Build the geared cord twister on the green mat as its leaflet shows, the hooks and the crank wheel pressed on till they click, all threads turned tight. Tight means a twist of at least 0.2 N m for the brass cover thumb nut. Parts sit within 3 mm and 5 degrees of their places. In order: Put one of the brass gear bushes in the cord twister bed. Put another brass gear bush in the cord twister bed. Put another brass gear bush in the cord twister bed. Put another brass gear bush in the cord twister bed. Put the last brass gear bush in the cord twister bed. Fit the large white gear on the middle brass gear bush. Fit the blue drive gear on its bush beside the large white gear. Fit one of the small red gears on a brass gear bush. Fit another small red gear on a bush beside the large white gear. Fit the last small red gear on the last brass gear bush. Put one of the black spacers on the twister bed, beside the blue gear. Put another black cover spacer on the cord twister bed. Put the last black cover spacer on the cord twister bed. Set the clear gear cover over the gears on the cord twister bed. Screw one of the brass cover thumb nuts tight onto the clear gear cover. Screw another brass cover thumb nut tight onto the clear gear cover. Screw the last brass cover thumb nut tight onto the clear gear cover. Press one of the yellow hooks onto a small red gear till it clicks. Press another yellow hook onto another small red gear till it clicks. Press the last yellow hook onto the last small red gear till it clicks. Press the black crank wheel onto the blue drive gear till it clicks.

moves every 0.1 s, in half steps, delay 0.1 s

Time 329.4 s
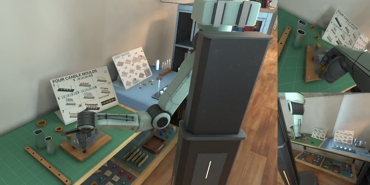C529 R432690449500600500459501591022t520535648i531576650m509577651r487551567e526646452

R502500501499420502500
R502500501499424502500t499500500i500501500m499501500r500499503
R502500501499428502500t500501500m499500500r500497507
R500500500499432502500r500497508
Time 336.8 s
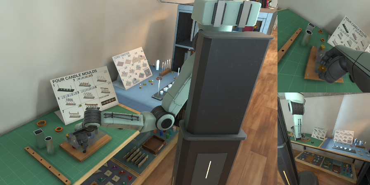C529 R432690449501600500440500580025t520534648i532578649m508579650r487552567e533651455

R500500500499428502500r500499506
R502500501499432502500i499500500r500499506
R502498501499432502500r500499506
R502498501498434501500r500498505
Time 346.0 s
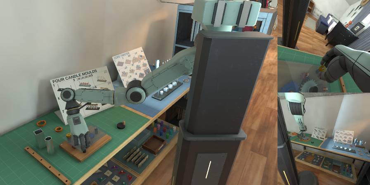C529 R432690450499600500550500413026t520533649i530579650m508579650r487549579e497623473

hold
hold
Rt500501500
R500500500500502500500t500503500i501499500m500498500
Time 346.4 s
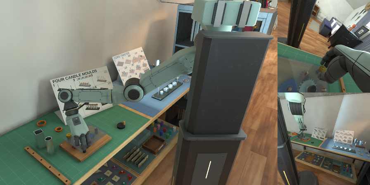C529 R432690450500600500554500416028t519532649i530579650m508579650r487549579e496621472

R500500500500504500500t500506500i501496500m500495500
R500500500500504500500i500496500
R500500500500504500500t500506500i500496500m501495500
R502502501500506500500t500500499i500496500m500500499
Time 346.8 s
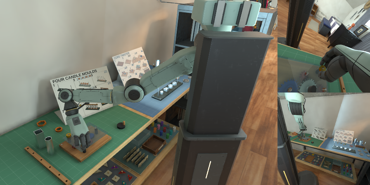C529 R432690450500600500552500415021t519536649i531576650m508576650r487549579e496622472

R502502501500506500500t501511497i499497499m500495498
R502502501500512500500t503525492i498491497m499488495r500500497
R500500500500534500500t505537485i497485494m499482492
R502500501500554500500t505538484i498484494m499482492r500500496
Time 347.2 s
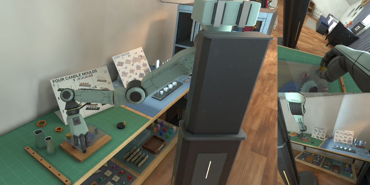C529 R432690450500600501543500410017t519538649i530574649m508575650r487549577e498624473

R502500499499564502500i498483493m499481491r500500497
R502500499499572502500r500500497
R502500499498576499500t505535485i497485494m499482492r500500497
R502500499498580499500t505533486i497486495m500483492r500501497
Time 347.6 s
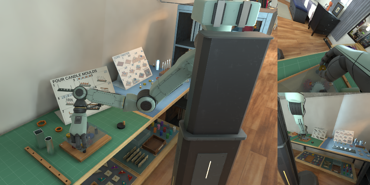C529 R432690450500600500493500400015t518539648i532573649m507575650r487549573e512638475

R502500499499580502500t505531488i497487496m500484493r500501497
R502500499501578502500t505530488i497487496r500501497
R501500498500562500500t505529489i497487496m499484493r500501497
R501500498500530500500t505528490i497488496
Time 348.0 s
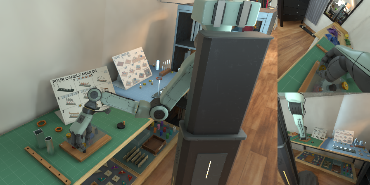C529 R432690450500600500439500421016t518539648i531573650m508575650r487550569e529650474

R500500500499508502500t505527491m499485494r500502498
R500500500t505526491i498489496
Rt505525491m500486494
Rt506534486i498484494m500482492
Rt506536484i497483493m499481491
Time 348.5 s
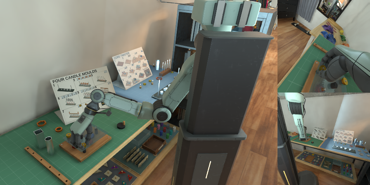C529 R432690450500600499433499426016t519539649i531574650m508575650r487552567e533652473

Rt506537484m499480491
Rm499480491
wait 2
R500500500500512500500
R500500500500522500500
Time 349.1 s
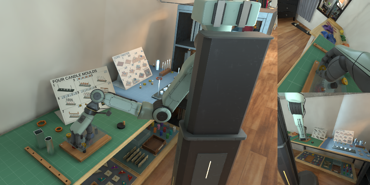C529 R432690450500600500432500426016t519539648i531573649m508575650r487552567e533652473

R501500498500526500500
R500500500500528500500
R500500500500526500500
R500500500502526501500
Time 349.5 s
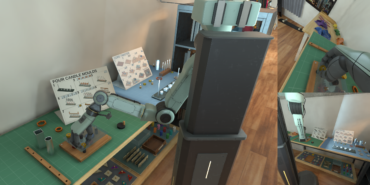C529 R432690449500600499419500441016t517539648i531573649m508576650r487552567e537654472

R500500500502526501500
R500500500500526500500t510537484m498479490
R500500500500528500500
R500500500500528500500
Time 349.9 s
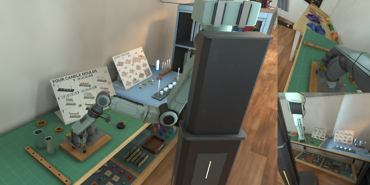C529 R432690449500600500409500458015t516539648i531573649m507575650r487552567e540655470

R500500500500526500500
R500500500500526500500
R498500501500526500500
R498500501500528500500t512536484
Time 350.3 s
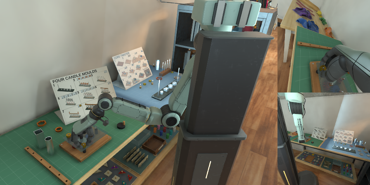C529 R432690449500600500403500477015t515540648i531572649m506575650r487552567e543656468

R499500502502528501500
R499500502502526501500
R498500501500526500500
R498498501500528500500
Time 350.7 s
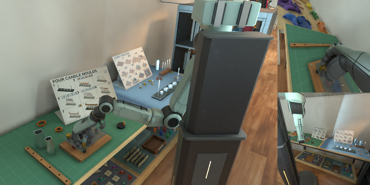C529 R432690449500600500400500496015t517540648i531573649m506574650r487552567e544657467

R499498502500528500500
R499500502500526500500
R499500502500526500500
R499498502500528500500
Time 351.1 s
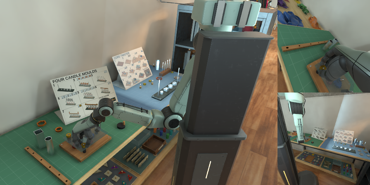C529 R432690449500600499401500516014t521540648i531572649m506575650r487552567e544657465

R499498502502528501500
R499500504502526499500
R499498504501526498500
R501498504500528500500
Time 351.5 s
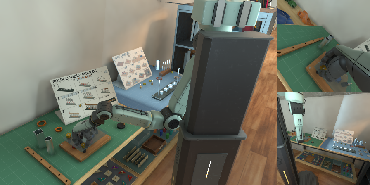C529 R432690449500600500406500535014t520540648i531572649m506575650r487552567e543656463

R501500504500528500500
R501498504500528500500
R500498506501528498500
R500500506501528498500
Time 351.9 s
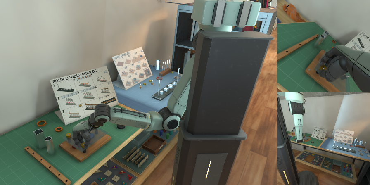C529 R432690448499600500415500553014t518540648i531571649m506576650r487552567e541655460

R502500507501528498500
R502498507501530498500
R502498507501530498500i497486495m501477489
R504500507500528500500
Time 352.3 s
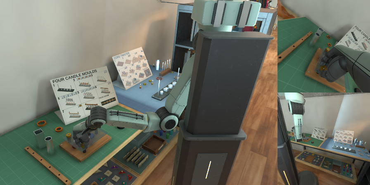C529 R431690448500600500427500569014t515540648i531570648m506577650r487552567e537653458

R504500507500528500500
R505500506501528498500
R503500503501518498500t515537484
R503500503501508498500
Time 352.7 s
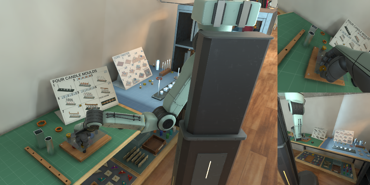C529 R431690449499600500441499581015t514539648i531570649m510577650r487552567e533651455

hold
hold
R507500504501500498500t505528489i498490496m498482492
R507500504501498498500t501510497i499497499m499494498
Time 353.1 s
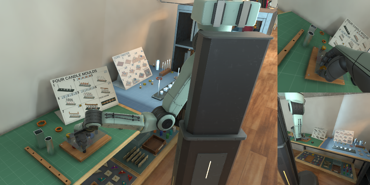C529 R431690449499600500442499582014t523540648i531570649m510577650r487552567e532650455

R507500504499496498500t498500500i500501500m500501500
R507500504499490498500t499499500
R505502504501466498500i500501500
R505502504501438498500t499500500m500500499
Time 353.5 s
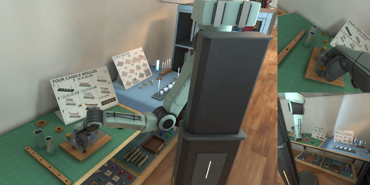C529 R431690449500600500435500576019t522537649i532572649m510579651r487552567e533651456

R505502504500428500500t499498500i500502500m500503500
R505502504500430500500t498495499i499504500m500504500r500498504
R504502501500432500500t497495499i499505500m499502500r500498506
R502502501498432499500t498498500i499505500m499499500r500499506
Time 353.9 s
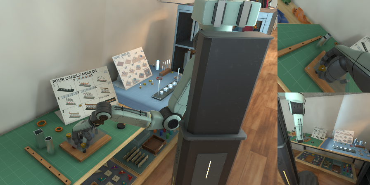C529 R432690449500600501406500534026t521534648i531577649m510581650r487551569e542655462

R502500501498434499500m499498500r500499507
R502500501498436499500i500500501r500499506
R502500501499452502500i500499500r500498505
R500500500499478502500
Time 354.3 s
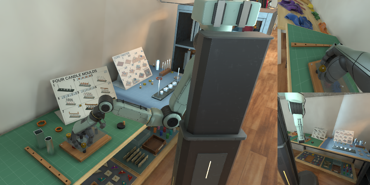C529 R432690449500600501401500487028t520532649i531580650m508580650r487549578e544657467

Ri500499500
hold
Ri500501500m500499500
Rt500503500i500497500m500496500
Rt500505500i500495500m500494500
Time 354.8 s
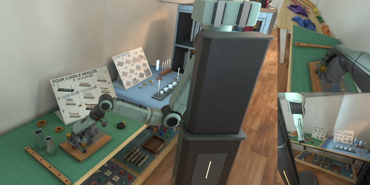C529 R432690449500600500402500481027t520532649i531579650m508579650r487548579e543657468

Rm500494500
Rt500504500i500495500m500500499
Rt500508498i499496499m499495498
Rt502522493i498490497m499488495r500501497
Rt503526490i498487495m499484494r500500496
